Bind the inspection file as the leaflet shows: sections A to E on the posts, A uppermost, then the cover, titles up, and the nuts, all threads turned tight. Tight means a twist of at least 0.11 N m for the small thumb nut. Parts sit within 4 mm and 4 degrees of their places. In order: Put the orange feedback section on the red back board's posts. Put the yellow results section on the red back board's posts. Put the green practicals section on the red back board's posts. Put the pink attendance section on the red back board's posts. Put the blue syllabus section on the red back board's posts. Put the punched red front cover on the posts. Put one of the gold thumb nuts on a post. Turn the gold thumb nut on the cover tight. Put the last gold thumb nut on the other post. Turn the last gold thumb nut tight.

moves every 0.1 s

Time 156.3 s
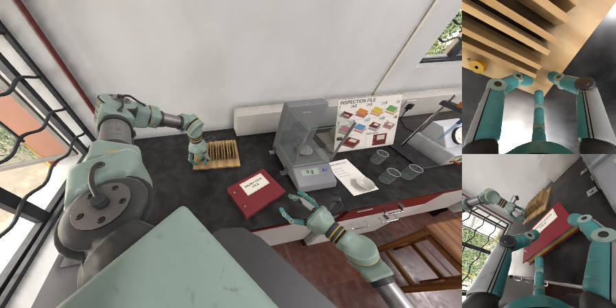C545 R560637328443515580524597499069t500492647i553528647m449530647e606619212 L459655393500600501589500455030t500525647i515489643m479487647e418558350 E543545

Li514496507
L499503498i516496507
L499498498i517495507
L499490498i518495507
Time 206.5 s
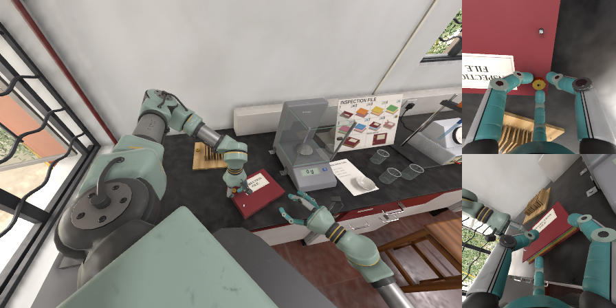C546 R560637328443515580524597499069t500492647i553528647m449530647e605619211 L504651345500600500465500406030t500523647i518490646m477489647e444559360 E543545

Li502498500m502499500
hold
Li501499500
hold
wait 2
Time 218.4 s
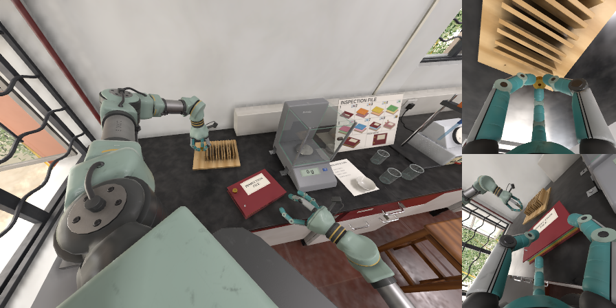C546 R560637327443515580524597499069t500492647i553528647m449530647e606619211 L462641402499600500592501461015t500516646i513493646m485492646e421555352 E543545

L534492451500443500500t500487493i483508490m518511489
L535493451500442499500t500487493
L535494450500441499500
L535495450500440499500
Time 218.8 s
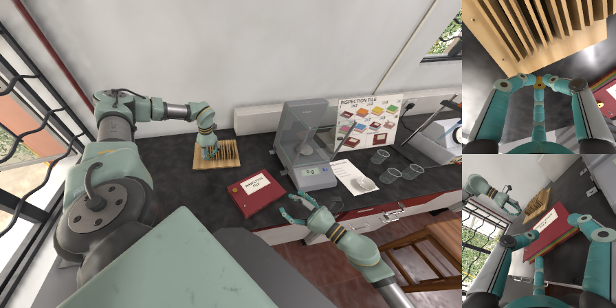C546 R560637328443515580524597499069t500492647i553528647m449530647e606619211 L474639386500600501597500525015t500515645i512493646m485492646e418555350 E543545

L535495449500440500500
L535496449500440500500
L534497450500441500500
L535498450500441499500
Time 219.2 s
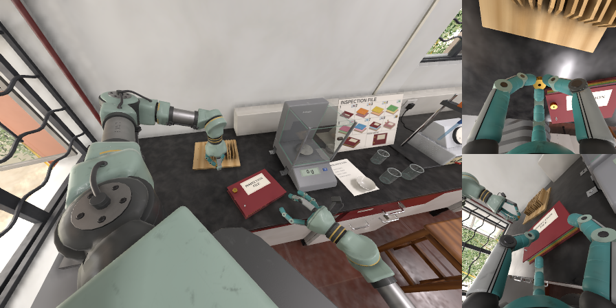C546 R560637328443515580524597499069t500492647i553528647m449530647e606619211 L485638370499600500560500580015t500515645i512493646m485492646e421556351 E543545

L535499450500441499500
L535500449500440500500
L535500449500439500500
L536501448500438500500
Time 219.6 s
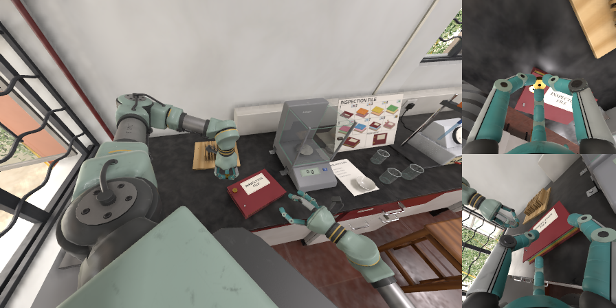C546 R560637328443515580524597499069t500492647i553528647m449530647e606619211 L497639354499600500497500600015t500515645i512493646m485492646e428560355 E543545

L536501447500438499500
L536502447500438499500
L536503448500439499500
L534504451500442500500
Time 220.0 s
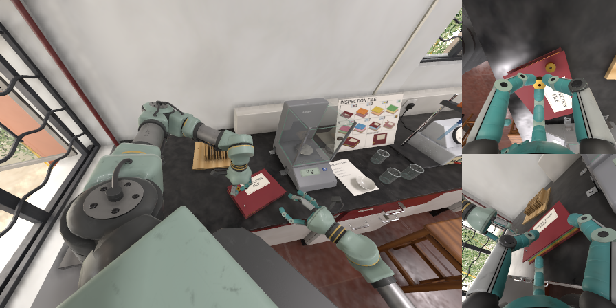C546 R560637328443515580524597499069t500492647i553528647m449530647e606619211 L509640338500600500434500575015t500515645i512493646m485492646e441567359 E543545

L528503459500452500500
L521502469500464500500
L512501481500479499500
L505500491500490499500
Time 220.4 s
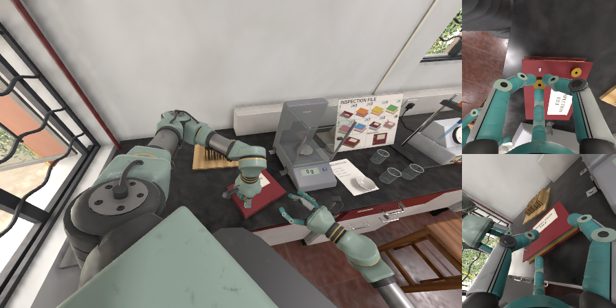C546 R559637328443515580524597499069t500492647i553528647m449530647e605619211 L515641328500600500410500544015t500515645i512493646m485492646e453575359 E543545

hold
L499498499500499500500
hold
hold
hold
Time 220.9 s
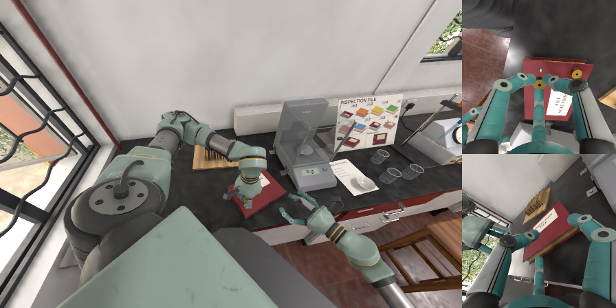C546 R560637328443515580524597499069t500492647i553528647m449530647e605619211 L515641328500600500409500542015t500515645i512493646m485492646e453576359 E543545

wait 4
L500500499t499488494i483507491m519511489
L500500500
hold
hold
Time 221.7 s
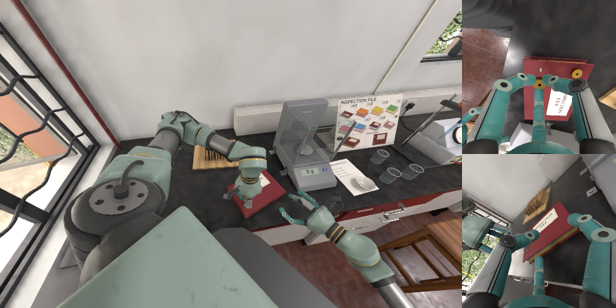C546 R560637328443515580524597499069t500492647i553528647m449530647e605619211 L516641328500600500409500542015t500515645i512493646m485492646e453576359 E543545

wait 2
L499500498
L499502498
L498505498
L498506499
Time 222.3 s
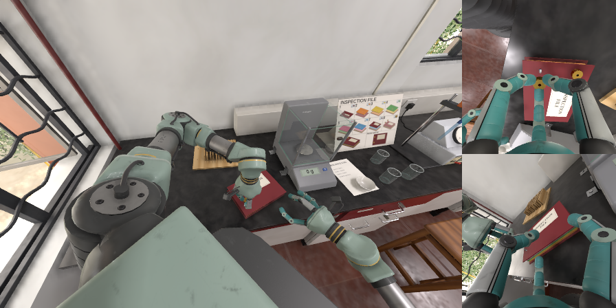C546 R560637328443515580524597499069t500492647i553528647m449530647e605619211 L515642328500600500409500543015t500515645i512493646m485492646e453576359 E543545

L498506499
L498506499t499488494m520510488
L499506499
L499506499
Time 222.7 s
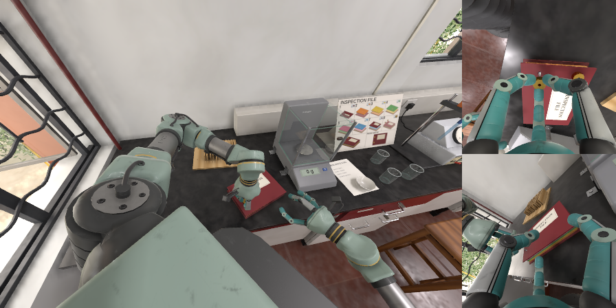C546 R560637328443515580524597499069t500492647i553528647m449530647e606619211 L515645328500600500409500542015t500515645i512493646m485491646e452578358 E543545

L499506499t499490495i486506492m518510490
L499506499t499492497i489505495m515508492
L499506499t499492497
L500505499t499492497
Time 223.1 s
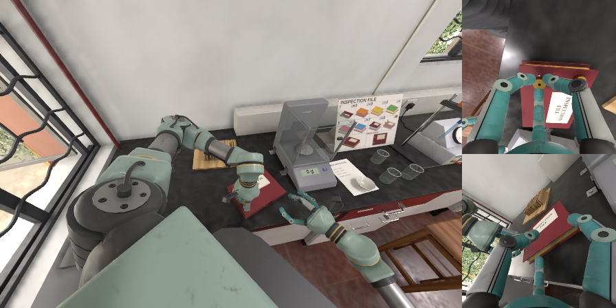C546 R560637328443515580524597499069t500492647i553528647m449530647e606619211 L514647328500600500409500542016t500516646i513493646m486491646e452579358 E543545

L500505499t499492496
L500504498
L500503498
L500503498
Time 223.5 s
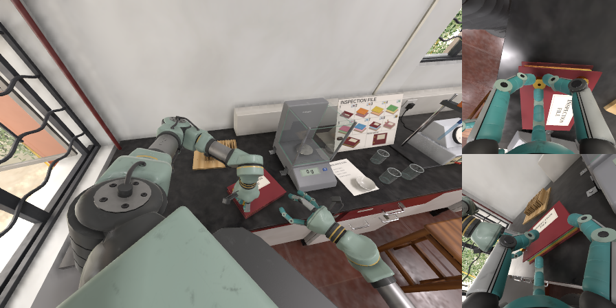C546 R560637328443515580524597499069t500492647i553528647m449530647e606619211 L515649328500600500409500542016t500515646i513492646m486491646e452580358 E543545

L500503499
L499503499
L499503499
L499503499
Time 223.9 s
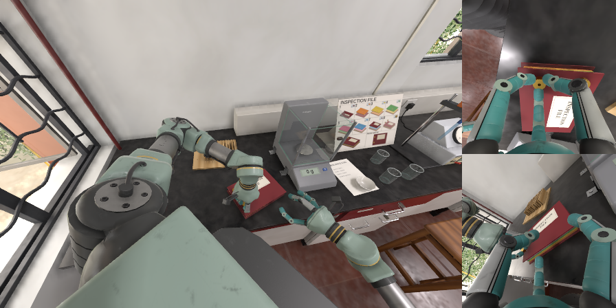C546 R560637328443515580524597499069t500492647i553528647m449530647e605619211 L515651328500600500409500543016t500515646i513493646m486491646e452581357 E543545

L500503499
L499502498t499490495i487506492m517510490
L499503498t499489494i485507491m518511489
L500498499t499487494i483507490m520511488
L500498499t499488494m519511489
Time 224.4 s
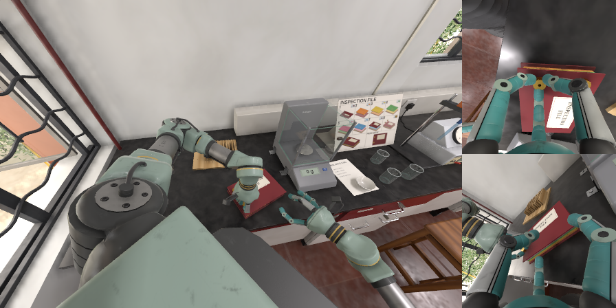C546 R560637328443515580524597499069t500492647i553528647m449530647e606619211 L515651328500600500409500542015t500515645i512493646m486491646e452581357 E543545

Lt499488494
Lt499488494
Lt499488494
Lt499488494
L499499499500507500500t499490495i488505494m515509491
L499499499500529500500t499492497i490503496m514508493
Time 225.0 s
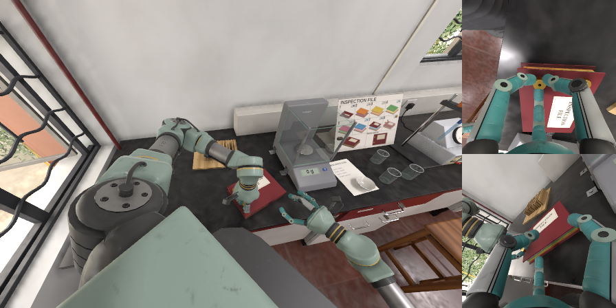C546 R560637328443515580524597499069t500492647i553528647m449530647e606619211 L515651328500600500411500546015t500515645i512493646m485491646e452581357 E543545

L499499499500552500500t499492496i490503495m514508492
L499499499500568500500t499492496m516509491
L499499500500574500500t499491496i489505495e510477507
L499499500500576500500t499490495i487506493m518509490
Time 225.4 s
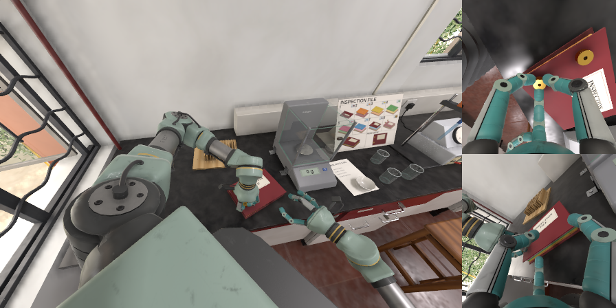C546 R560637328443515580524597499069t500492647i553528647m449530647e606619211 L514651328500600500465500594015t500516646i513492646m485492646e453576359 E543545

L500499500500577501500t499488494i485507492m519510489
L500499500500577501500t499487494i483508491m520511488
L500499500500577501500t499487494
L500499500500577500500t499488494i484507491e512476505
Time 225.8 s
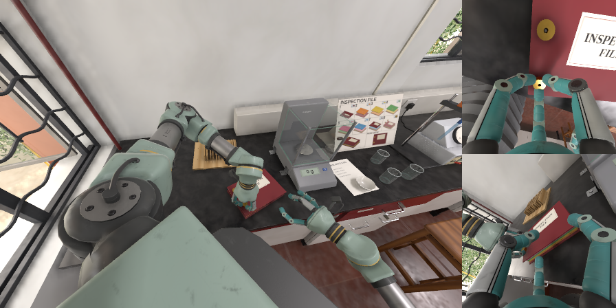C546 R560637328443515580524597499069t500492647i553528647m449530647e606619211 L514651329500600500549500587015t500515646i512493646m485492646e457569361 E543545

L501499499500577500500t499488494m519510489
L501498499500576500500t499488494
L501499499500576500500t499488494
L501499499500576500500t499488494m520511488e519475502
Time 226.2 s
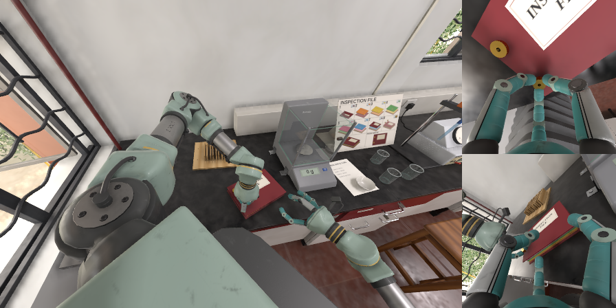C546 R560637328443515580524597499069t500492647i553528647m449530647e605619211 L515651329500600500598500519015t500515645i512493646m485491646e461562362 E543545

L501499498500577500500t499488494
L501498498500577501500t499488494m519510489
L500498498500577501500t499488494
L500498498500577501500t499488494i484508491
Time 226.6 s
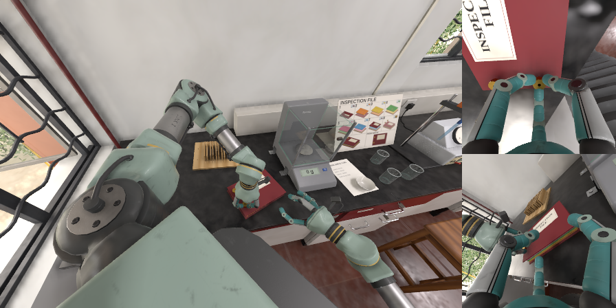C546 R560637328443515580524597499069t500492647i553528647m449530647e605619211 L515651329500600500578500437015t500515646i512493646m485491646e468553362 E543545

L500499498500576500500t499488494m520511488e525473497
L500499498500575500500t498488494e521479497
L499498498500574500500t498488494e512487498
L499498498500573500500t498488494m519510489e506497498
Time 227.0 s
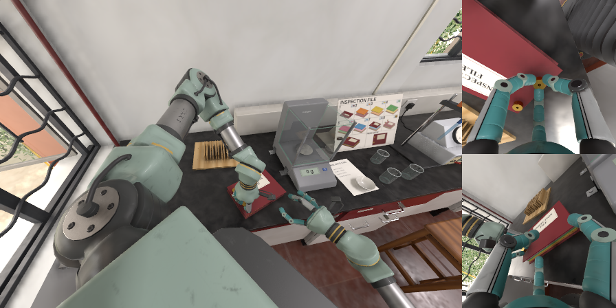C546 R559637328443515580524597499069t500492647i553528647m449530647e605619211 L515651329500600500504500400015t500515646i512493646m485491646e474546362 E543545

L499499498500573501500t498488494m520510488e505499499
L499499498500573501500t498488494m520511488e505499499
L499498498500573501500t498488494e505497499
L498498498500573500500t498488494e502499499
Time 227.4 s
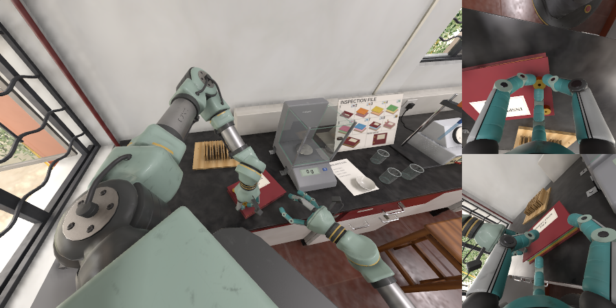C546 R560637328443515580524597499069t500492647i553528647m449530647e605619211 L515651328500600500429500430015t500515646i512493646m486491646e475545362 E543545

L498498499500572500500t498488494
L499499499500555500500t498488494
L499498499500532501500t498488494
Lt498488494
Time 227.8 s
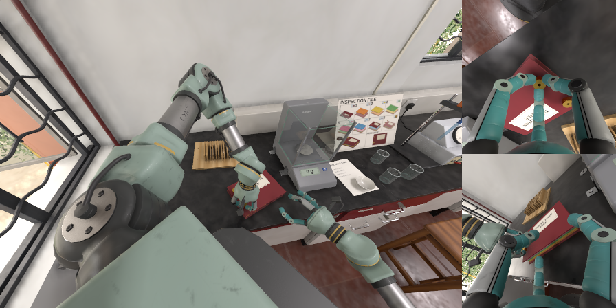C546 R560637328443515580524597499069t500492647i553528647m449530647e605619211 L515651328500600500402500480015t500515646i512493646m486491646e477543361 E543545

L500498499500503500500t499491496i489505494m516508491
Lt499491496i488505494
Lt499490495i487506493m518510489
Lt499490495
Lt499489494i485506492m519510489
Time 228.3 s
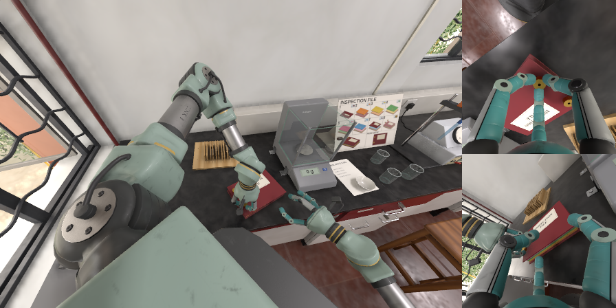C546 R560637328443515580524597499069t500492647i553528647m449530647e605619211 L515651328500600500402500481015t500515646i512493646m486491646e478542361 E543545

Lt499487493i483507490m521511487
Lt499487494
Lt499492497i490504495m513507494e497503501
L500499499500497500500t500499499i498501499m502501499
L499499499500492500500t500501500i501499500m499499500e492509502
L499499499500484500500t500502500i502499500m498499500
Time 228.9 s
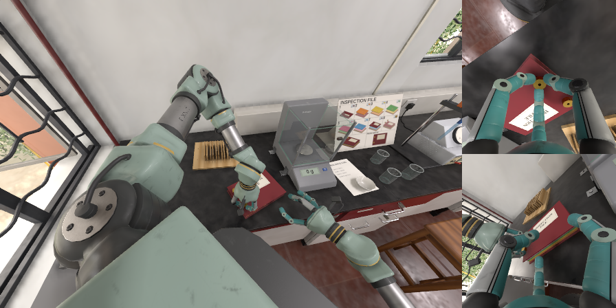C546 R560637328443515580524597499069t500492647i553528647m449530647e605619211 L515651328500600500403500476018t500517646i514492646m484491646e476544361 E543545

L499499499501472500500t500503500i503498500m497498500
L500499499501455500500t500505500i505496500m496498500
L500499499500440499500i506496500m496498500
L500499499500430499500t500503500i504497500m498499500
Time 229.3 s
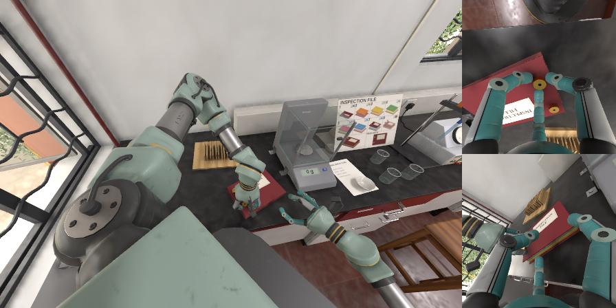C546 R560637328443515580524597499069t500492647i553528647m449530647e605619211 L515651328500600500427500432028t500522646i519489646m480488646e472549362 E543545

L499499500500426499500t500502500
L499499500500425500500
L499499499500425500500
L499499499500426500500
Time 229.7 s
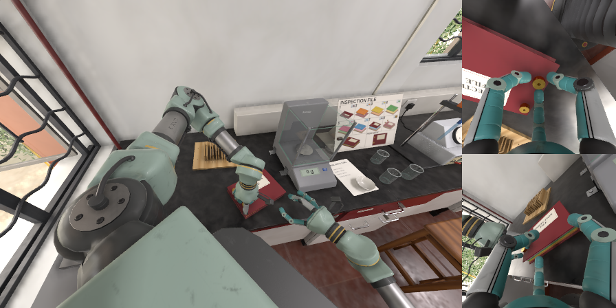C546 R560637328443515580524597499069t500492647i553528647m449530647e605619211 L515651328499600500503500400030t500523646i520488646m480488646e464558362 E543545

L499499499501426499500
L499499499501426499500
L499499498501425499500e489521497
L500499498500425499500
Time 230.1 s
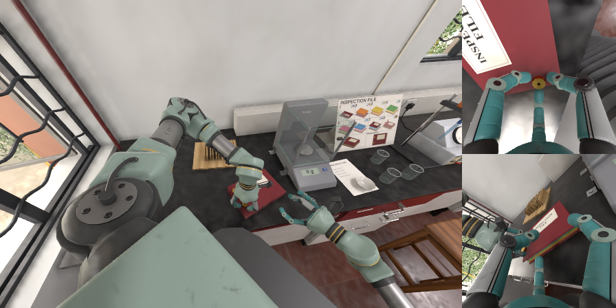C546 R560637328443515580524597499069t500492647i553528647m449530647e605619211 L515651328500600500577500436031t500523646i520488646m480488646e459566362 E543545

L500499498500425500500
L500499499500426500500
L500499499500426500500
L500499499501426500500
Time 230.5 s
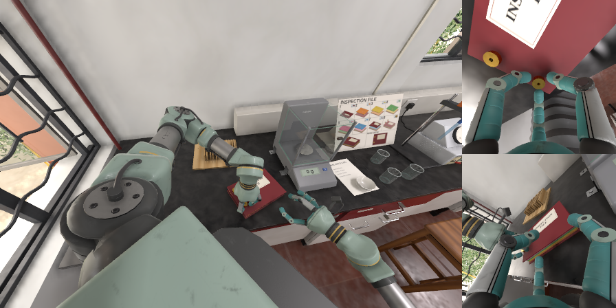C546 R560636328443515580525597499069t500492647i553528647m449530647e606619211 L515651328500600500599500515031t500523646i520488646m480488646e456572360 E543545

L500499499501425500500
L499499499501425500500
L500499499501425499500e493520493
L500499498501426499500
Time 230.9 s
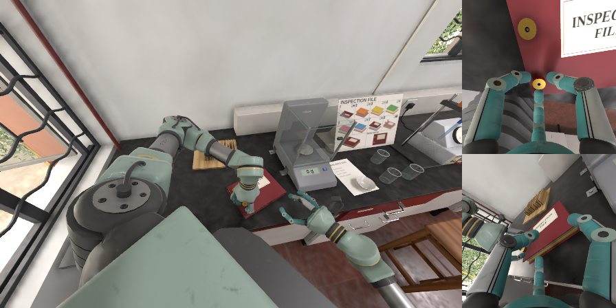C546 R560637328443515580524597499069t500492647i553528647m449530647e606619211 L515651329500600500554500584031t500523646i520488646m480488646e453580358 E543545

L500498498500426499500
L500499498500426499500
L499499499500425500500
L500499499500425500500
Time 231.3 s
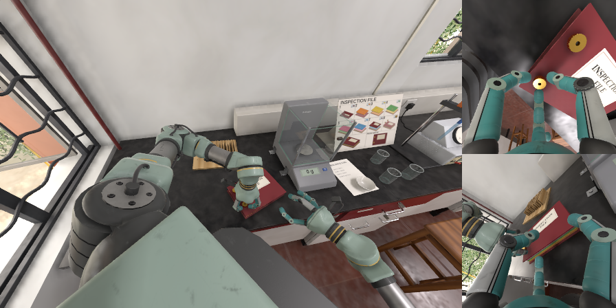C546 R560637328443515580524597499069t500492647i553528647m449530647e605619211 L515651329500600500473500596031t500523646i520488646m480488646e450587355 E543545

L500499499500434500500
L500499498500456500500
hold
L500499498501493500500
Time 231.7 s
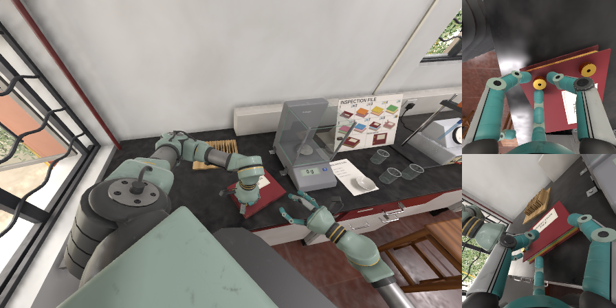C546 R560637328443515580524597499069t500492647i553528647m449530647e605619211 L515651328500600500431500572031t500523646i520488646m480488646e449592353 E543545

hold
hold
hold
L500498499500503500500t500499500i499501500m502501500
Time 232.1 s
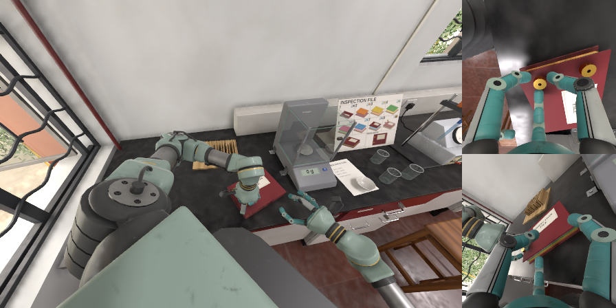C546 R560637328443515580524597499069t500492647i553528647m449530647e605619211 L515651328500600500430500572031t500523646i520488646m480488646e449592353 E543545

L500498499500506500500t500496500i496502500m504502500
L499498499500514500500
L499499499500523500500t500496500i496502500m504503500
L499499499500541500500t500496500i496503500m504503500
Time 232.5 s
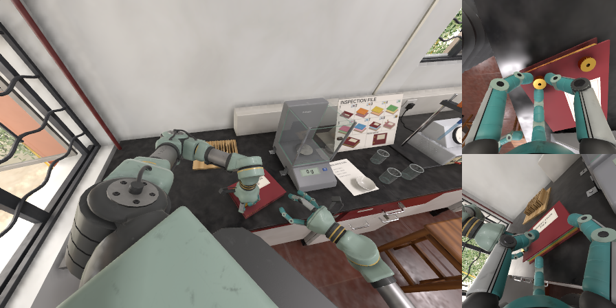C546 R560637328443515580524597499069t500492647i553528647m449530647e605619211 L515651328500600500444500583022t500519646i516490646m484491647e450591353 E543545

L500499499500557500500t500496500i496503500m504503500e506479510
L500499499500568500500t500501500i496503500m500499500
L500498499500573501500t500499500i500501500m501500500
L500498499500574501500t500494497i493505496m508504496
